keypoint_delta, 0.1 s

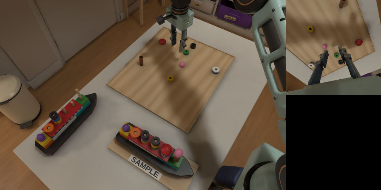R 142 656 708, 8 100 5, -59 1 81, 44. Base. Camera 767, -2 83 55, 100 2 0

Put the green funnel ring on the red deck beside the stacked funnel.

R535514527500501501501500502
